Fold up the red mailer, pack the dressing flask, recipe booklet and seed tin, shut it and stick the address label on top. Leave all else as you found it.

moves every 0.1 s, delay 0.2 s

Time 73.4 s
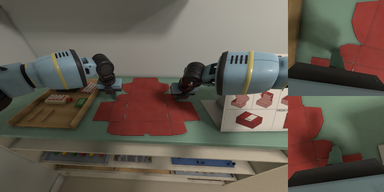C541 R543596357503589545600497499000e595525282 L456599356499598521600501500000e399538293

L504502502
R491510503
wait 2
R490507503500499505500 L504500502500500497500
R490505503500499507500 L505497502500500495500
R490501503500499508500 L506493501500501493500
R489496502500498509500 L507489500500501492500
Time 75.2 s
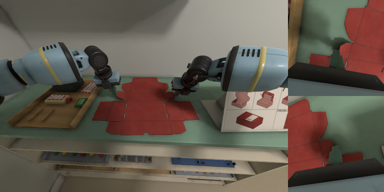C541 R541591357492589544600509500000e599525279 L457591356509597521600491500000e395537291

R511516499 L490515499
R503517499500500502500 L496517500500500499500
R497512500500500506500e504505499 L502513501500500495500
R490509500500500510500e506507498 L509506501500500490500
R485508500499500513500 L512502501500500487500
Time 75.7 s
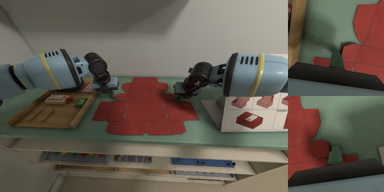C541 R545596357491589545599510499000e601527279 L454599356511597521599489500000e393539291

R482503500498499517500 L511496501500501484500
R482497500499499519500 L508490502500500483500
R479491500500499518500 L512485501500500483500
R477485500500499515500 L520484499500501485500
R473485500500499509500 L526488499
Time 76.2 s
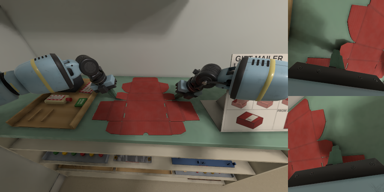C541 R541594357470584545594534498000e608532275 L458594356535591521593464501000e387544287

R478489501500500502500 L521490501500500500500e512492507
R477491500500499497500e483488509 L522492500500500504500e517487509
R479494500500500495500 L521494500500500505500
R478497501501500495500 L521497500501500505500
R479505499500500496500 L521505500500500504500
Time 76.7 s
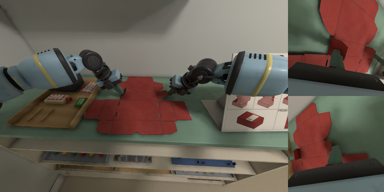C541 R528588357467583545593537499000e601529279 L470589356537591520593462500000e394541290

R479508500 L520507501500500502500
R481511500 L519511500
R483516499 L516515500
R484524499 L513518501
R488529498 L507516502
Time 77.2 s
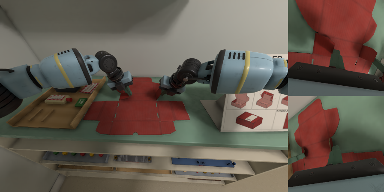C541 R518589358470583547594535499000e593528284 L481594356533592521594466500000e402542295

R490532498 L501512503
R491533498
R492531498496498497500 L497501503500500501500
R497521498496498492500e486499506 L493492503499500506500e505486501
R502510498496498486500 L489481503499500511500
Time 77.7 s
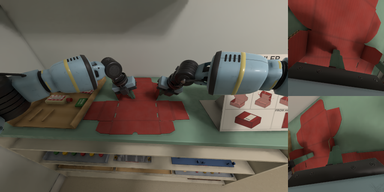C541 R518590358471583548594534499000e593529285 L481597356531593521595468500000e403544296

R510502499497498484500 L483477502500500514500
R519495500498499483500 L477480500500500515500
R527490502499499483500 L473484500500500516500
R528488500499499484500 L473489498499500516500
R522494493492500490500 L478495487494500510500
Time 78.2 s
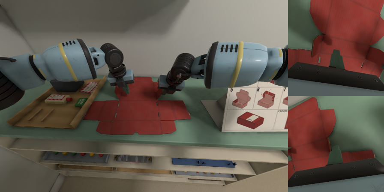C541 R527586357495590544600506500000e588521284 L470586355506598521600494500000e407533295

R514500486485500496500 L482500475489500504500e491494496
R510503483482500499500 L484504467487500501500
R510503481481500499500 L485504463488500500500
R510502477481500500500 L487504462492500499500
R511503471482500500500e504501499 L488504461496500500500
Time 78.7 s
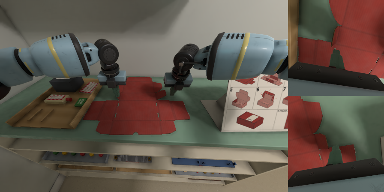C541 R534586349501598520600499500000e587521284 L462587342499600504600501500000e401530292

R513504462487500500500 L490505460498500500500
R514504452492500500500 L491505460e476499486
R515504447496500500500 L491505461499500500500e478498486
R514505447 L491506462e479500486
R513513450 L491512465e480505487
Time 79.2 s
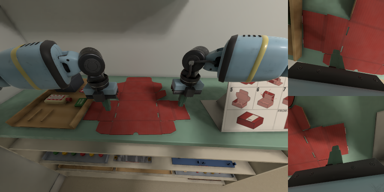C541 R541588327500600499600500500000e598519278 L456589321499600500600501500000e387531285

R511519457 L492518470e485506490
R506513475 L495512483e493504495
R502505491 L499504495
L500501500
hold
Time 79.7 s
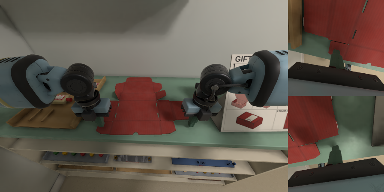C541 R546594310500600499600500500000e609520270 L452595309500600500600500500000e380533280

hold
hold
R493492521503500500500 L494493513501500500500
R487486542506500500500 L488486526503500500500
R485487552509501502500e479497514 L488486534504500498500
R487492554512501504500e483501512 L491490536504499495500
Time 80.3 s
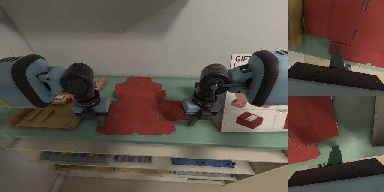C541 R544592316500600502600500500000e604519274 L451592312500600501600500500000e380532280

R490496553515501505500e487504510 L495495537504499493500
R490500553517501506500e490507509 L498499538505499491500
R490502553518501506500e492509508 L499501539506499490500
R490504550517501507500e494513508 L499501539506499490500
R489510537513502511500e500518506 L499501539506499490500
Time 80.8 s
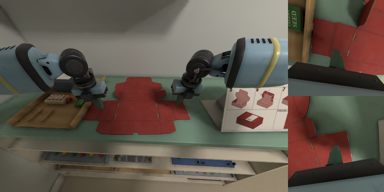C541 R537589347492595529600509499000e597522279 L447589334514599510599486501000e380535280

R487516523509502514500e505519503 L500501539506499490500
R486510511505501516500 L501502536505499489500
R484500504502500516500 L502502533505499488500
R484492500501500515500 L506505522504499488500
R484488500500500512500 L512506510502500489500
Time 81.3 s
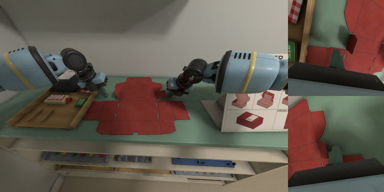C541 R529593358470586542594533500000e599531281 L448590354533593519594467501000e382541283

R483488500 L516501503
R481489500500500499500 L519494501501500500500e510493507
R479491500501500496500 L520491500501500505500
R480494500500500494500 L520494499500500506500
R480499500500500495500 L520499500499500505500
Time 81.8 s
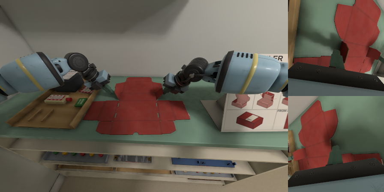C541 R520587358464583543592540500000e595530283 L457589357539590521592461500000e386541286

R478503500500500496500 L520504501500500504500
R479508499 L520508500
R481511499 L519511500500500501500
R484515500e485503506 L517515500
R487517500 L514516500
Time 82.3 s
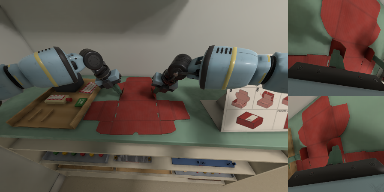C541 R509589358469585543594534499000e585529287 L467592357533592520594466500000e394540291

R492514500 L508514500
R497509500 L503510500e502501501
R499506500
R500504500500499499500 L500504500500500501500
R504494500499499494500 L496494500499500506500
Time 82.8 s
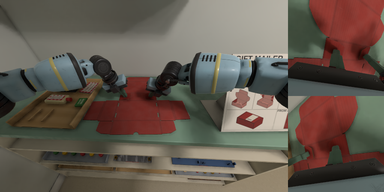C541 R505594359469585543594534500000e581530289 L471597358533592521594466500000e397542292

R510484500499500488500 L490484500499500511500
R517478500500500486500 L483478499500500514500
R523479500500500485500 L477479499500500515500
R527483501500500484500 L473483500500500516500
R527489500499500484500 L473488498499500515500
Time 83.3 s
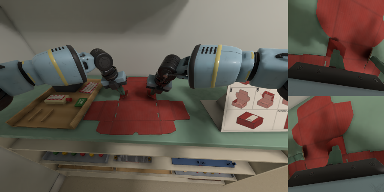C541 R512586358486589543599515500000e578523287 L464589357514597521599485500000e400534293

R521496493492500490500 L477495487494500510500e498489497
R514500485485500496500 L482500475489500504500e492493495
R510503482482500499500 L484503467487500501500
R509503480482500500500 L485504463488500500500
R510502475482500500500 L487504462492500500500
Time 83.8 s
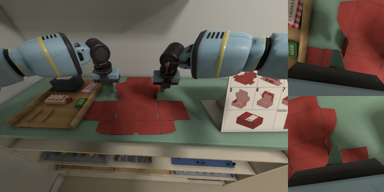C541 R521583354500596529600500500000e578520287 L453586350499599510600501500000e396530290

R512503469483500500500e509501498 L489504461496500500500
R513504461488500500500e520495492 L490504460498500500500
R514504453493500500500e530492487 L490504461
R515505448e535491483 L491505460
R514506448e534491481 L491506461
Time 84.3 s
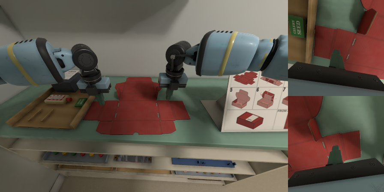C541 R528586334500600501600500500000e586520284 L446589327499600500600501500000e383531282

R512513452 L491512465
R510519458 L492517471
R506514474499500500500 L496513483
L499505494
hold
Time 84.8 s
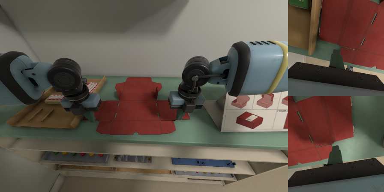C541 R534592312500600500600500500000e600519276 L442594310499600500600501500000e373534274

R500500500
hold
L500500500
R500503501 L500503500
R500509501 L501509500
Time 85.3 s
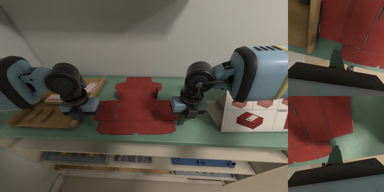C541 R534592311500600500600500500000e601519276 L441595310499600500600501500000e373534274

R500512501 L502512500e501503502
R499511500 L502512500e502500502
R496508500 L504508500e503500503
R491504500 L509503500
R489500501 L512503500
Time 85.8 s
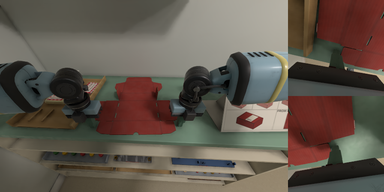C541 R534597312500600500600500500000e600521278 L442599310499600500600501500000e374534275

R493500501 L510502501
R495500501e496496501
hold
hold
R495500501500499502500
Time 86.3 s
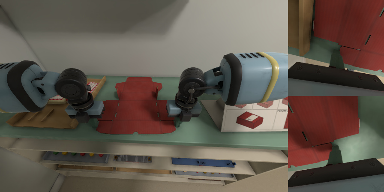C541 R532597312502600499600498500000e597520279 L444599310498600500600502500000e376534277

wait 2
R495498500500500504500 L507500500500500496500
R494495501500500506500 L508497501500500493500
R494491500500500508500 L508493501500500492500
R492489500501500509500 L508489500500501491500
R491486500501499508500 L509486499500501491500
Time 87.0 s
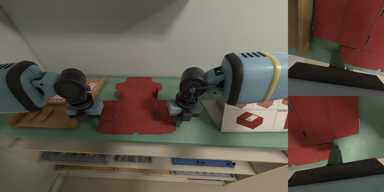C541 R532596312498600499600502500000e599520277 L444598310501600500600499501000e374534275

R489484500500499507500 L510484499500500493500
R491489499500500505500 L509490500
L506497500500500497500
hold
R496502500
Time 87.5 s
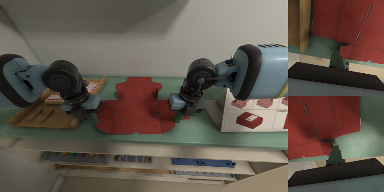C541 R529590312489599500599511500000e602520276 L447592310510599499599490500000e373534274

R497502500 L503502500
R504503500500500499500 L496502500500500501500
R511505500500500496500 L489504500500500504500
R514510500500500496500 L486510500500499504500
R511515500500500498500 L489515500500499502500
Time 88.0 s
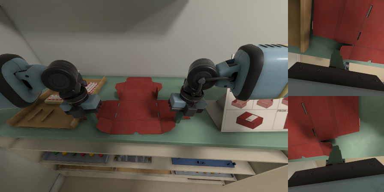C541 R532591312492600500600508500000e602520275 L445593310507600499600493500000e372534273

R503516499500500502500e503506500 L497516500501500499500
R497513500500500505500 L503513500501500495500
R491505500500500509500 L509506501500500490500
R487500500500500513500 L513501501500500487500e493506493
R488494501500500516500 L514496500500500484500e491504489
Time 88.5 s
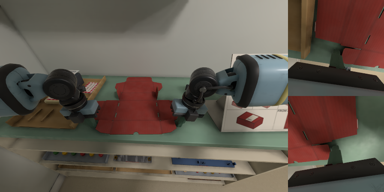C541 R532597312484599500599516500000e605524275 L444599310516599500599484501000e370538271

R490488501500500518500 L513490500500500482500
R486485500500500517500 L516485500501500483500
R481485499500500514500 L520485500500500485500
R478488499 L523488500
R480490500499500501500 L521489501500500499500
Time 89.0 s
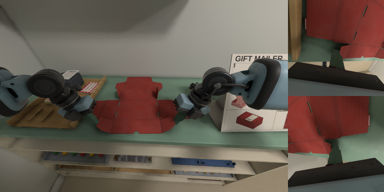C541 R525590312458591500591542500000e613529271 L451593310541591500591459501000e365540265

R480491500500500497500 L520490500501500504500
R480494500500500495500e478484512 L520493500500500506500
R479498500500500495500e476487513 L521499500500500505500
R479502500500500496500e476492513 L521504501500500504500
R480508500 L520508501
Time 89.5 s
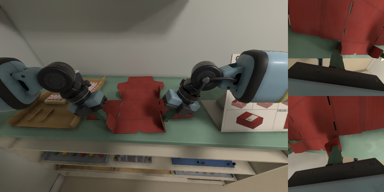C541 R514587312465594499594535500000e603524277 L463590310535594500594465500000e373536274

R481511500 L519511501
R484515500500500500500 L516515500
R487516500 L513517500
R492514500 L507515500e505504505
R497510500 L503510500e502501502
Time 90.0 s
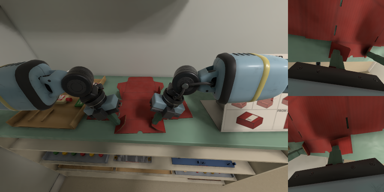C541 R505594312466594499594534500000e594526282 L471596310534594500594466500000e380538281

L500505500
R501504500500500499500 L499503500499500501500
R505494500500500494500 L495493499499500506500
R511484500499500488500 L489483499500500512500
R517478500500500486500 L483477500500500514500
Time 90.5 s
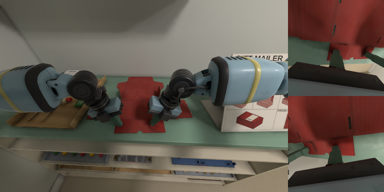C541 R506593311471596500596529500000e592525282 L470595310528596500596472500000e382536282

R523479500500500485500e492475494 L478479500500500515500
R527484501500499484500e493478494 L473483499499500516500
R527488501500499484500e493482495 L473488499499500516500
R518495500500500490500 L483494500500500510500
R506498500
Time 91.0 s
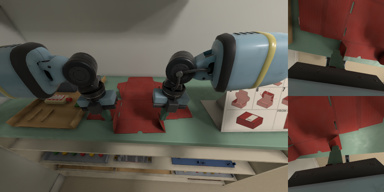C541 R518584312497600500600503501000e588514280 L458587310503600500600497501000e385527282

R501500500500500499500 L499500500
hold
hold
hold
R509498512500513500500 L503495500503501500500
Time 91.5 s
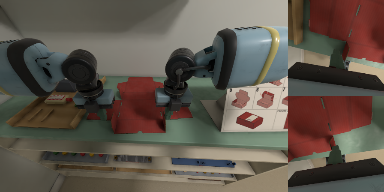C541 R519584312500600500600500500000e588513280 L457586310500600500600500501000e385526282

R517496523500526500500 L507490501506503500534
R517496526500531500500e502498498 L508489501508503500500
R513497525500531499540e496497500 L508491500508502500500
R507499523500531499500e492497502 L507494500508501500500
R502500521500531500500e489499504 L506496500508501499500
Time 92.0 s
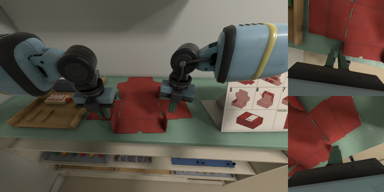C541 R526582323500600500589500454009e589512279 L460581310500599512600501497034e386523282

R499501520500531500500e487499505 L506497500508501499500
R498502519500531499500 L506498499508500500500
R496503517500531499500 L506499499508500500500
R496506516500531500540 L506500499508500500500
R496508514500531500500 L506500500509500500500
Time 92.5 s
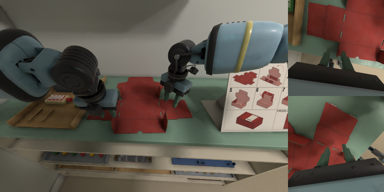C541 R526583334500600499547499412040e581512282 L464580310501596527600500496034e387521281

R497512511500530500500e493511507 L506500499508500500500e504494500
R497523508501525499500 L505500499508500500500e504494500
R498532505501520499500 L506500499508500500500e503495501
R498526502500511500500 L506501499508500500500
R499513501 L506501499508500500500
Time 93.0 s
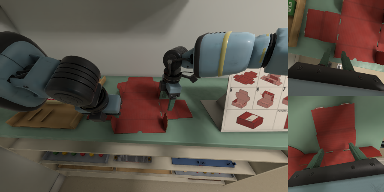C541 R524594338500600499502499400080e577518286 L467580309501591542600501496034e389518282

R500507500 L505500499508500500500
R501506499 L505499499509500499500
R504505496500501500500 L506500499509500499500
R508505492499502500500 L506501499508500500500
R514505487499502500500 L506501499508500500500
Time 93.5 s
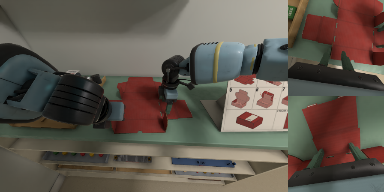C541 R524596338500600501501501400080e577519286 L470580309502584555600500496034e393517284

R517505484498503500500 L506500499507500500500
R517505485498503499500e518502495 L504500499505500500500
R514505488499502499500e519507496
R508504492
hold
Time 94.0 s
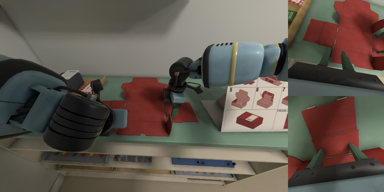C541 R531596332500600501496501400080e586518283 L472580308502578563600500496034e397517286

R502504498
hold
R502504498 L500501501
R505504496 L500507502
R508504493 L500515502
L500518501e503509505
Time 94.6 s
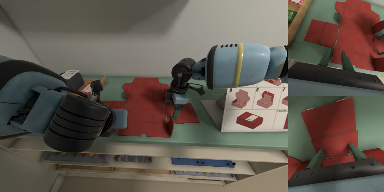C541 R532596331500600501496501400080e588519283 L472582309502578563600500496034e397518286

L500518501e504506504
L500515501e502507504
L500512500
L500507500
L500502500500500500466
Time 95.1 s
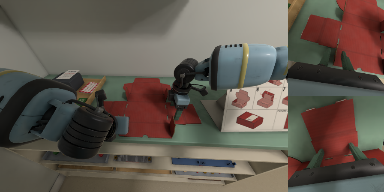C541 R533596330500600501496501400080e589518282 L472590309503578563600500496034e398522289

hold
hold
hold
hold
hold
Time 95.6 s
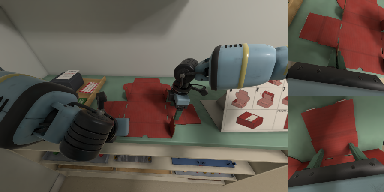C541 R533596330500600501496501400080e589518282 L472591309503578563600500495002e398523289

L499501501498499501500
L499500504490499502500
L500499507481499502500
L500499508476499501500
L500499508476498501500e498499499
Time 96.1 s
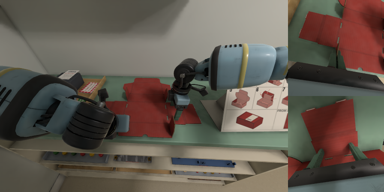C541 R533596330500600501496501400080e589518282 L472590310502586551600501494002e396522288

R502504499499500500500 L500500509476498501500e502501502
L501501509476499501500
L501502509476499501500
R501504499 L501503509476499501500
L501504509476499501500
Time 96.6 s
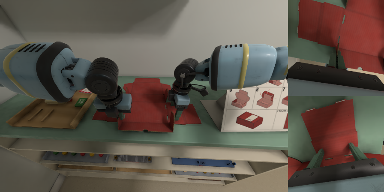C541 R533596330500600501495501400080e589518282 L472589314500600509600500495002e398524289

L501505509476499501500
L501506509477499501500
R501501499 L501506509477500501500e526516512
R500485501502500500500 L501507509478500501500e528517512
R498466503507500500500e506486491 L501510509479499501500e529519509
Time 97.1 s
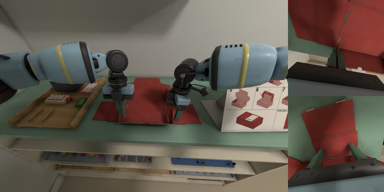C541 R533596330500600501496501400080e589518282 L472589319498593464600500495002e409533296

R496454504509500500500e508486490 L500517511485499501500
R495456504509500499500e505485490 L501524513493500501500
R488470503511500499500e500489494 L500523511
R482485501512500500500e498495498 L500518505502500500500
R486500500508500500500e497501502
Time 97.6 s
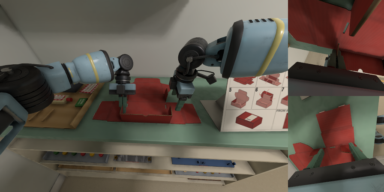C541 R529576331501598520496520402080e592511277 L472594324497581441600500495003e423541299

R494509500
R498512501
R498510501
R498508500
hold
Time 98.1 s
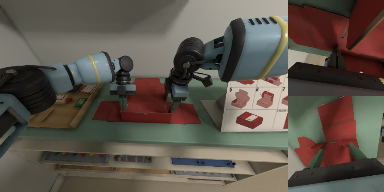C541 R526578331501597524496524403079e591512279 L472595325497581441600500496002e422541300

hold
L500505499502500500528
L500502499
hold
L500495501
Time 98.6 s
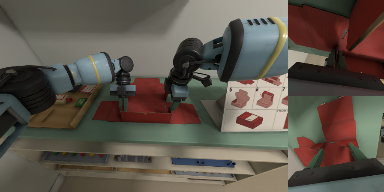C541 R526578331501597523496523403079e591512278 L473595324497582442600500496030e422541299

L500480503505500500500
L500464507510500500500
R499507500 L500457512512500499500
L501462517513500499504
L501476531514500500500e511479497
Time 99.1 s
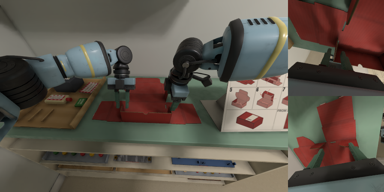C541 R526579331501597523496523403079e591512279 L473582327498588453600500496030e419533298

L501491544514500500500
L501500550514500499500
L501505550514500499500
L501514546512500500500
L501522539510500500500
